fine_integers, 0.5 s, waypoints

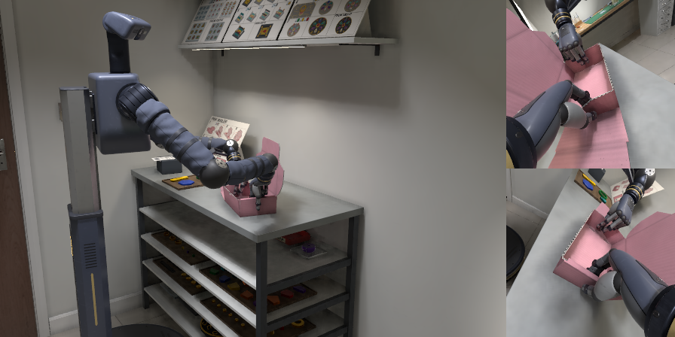R 509 -143 889, 3 2 -100, 12 99 2, 6, tips 15 31 125, 24 52 124, 6 52 124, -10 43 59, -21 39 58. L 514 81 884, -14 -16 -98, -13 98 -15, 0, tips 14 -41 124, 25 -53 125, 6 -54 125, -10 -43 56, -21 -41 49. Base. Camera -214 -1735 1457, 40 89 -23, 91 -41 0
50903,-14259,88911,1824,31062,278,591,1486,3089,12493,2350,5158,12447,612,5201,12403,-1018,4286,5936,-2126,3868,5776,51401,8105,88385,1723,-29778,2344,0,1364,-4119,12375,2498,-5299,12530,605,-5418,12546,-973,-4348,5559,-2118,-4120,4920,0,0,0

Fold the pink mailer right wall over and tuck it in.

50771,-14682,86225,1903,31349,258,0,1670,5417,11712,2143,4525,12176,513,4585,12048,-1034,4323,5573,-2081,3942,5312,51446,8038,87389,1697,-29330,2127,45,1808,-5986,11593,2154,-4211,12046,537,-4432,12072,-1014,-4279,5533,-2124,-4098,5078,2,0,1
